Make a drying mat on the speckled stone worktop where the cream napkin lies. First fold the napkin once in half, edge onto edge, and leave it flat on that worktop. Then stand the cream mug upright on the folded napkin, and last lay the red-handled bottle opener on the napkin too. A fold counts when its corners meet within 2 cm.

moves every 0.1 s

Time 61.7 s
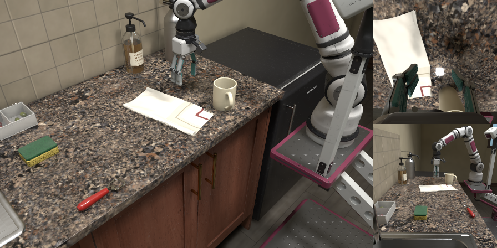C537 R499645512499600501569500573084e577548492

R544483482499504499515
R545483482499504500500
R545484482500505500516
R542489483500505499500
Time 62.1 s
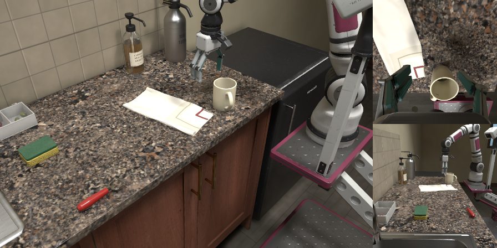C537 R518639504499600500574501568109e596540485

R538495484500504499500
R526503490
R514508494499501499500
R505507498
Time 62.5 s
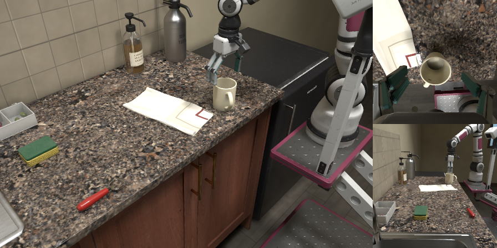C537 R530640500499600500576501565112e606537482

hold
hold
hold
hold
R501505500500503500500
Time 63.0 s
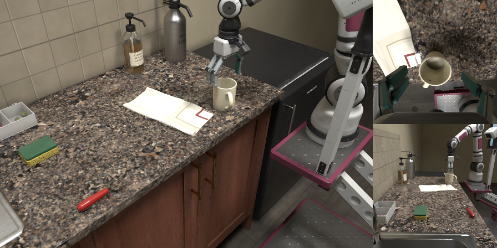C537 R530641500500600500576500565112e605537482

R502512500501505500500
R502520500501505500500
R501524499500505500500
R501522499
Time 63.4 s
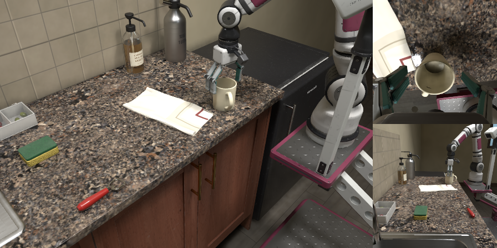C537 R530649500500600500581500558112e601538483

R501516500
R501507500
hold
hold
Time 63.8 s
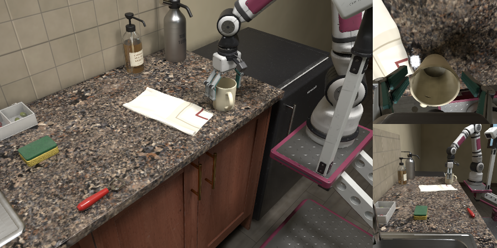C537 R530654500500600500582500558112e598539484

hold
R501499500500500500460
R501499500500500500460
R501498500500500500460
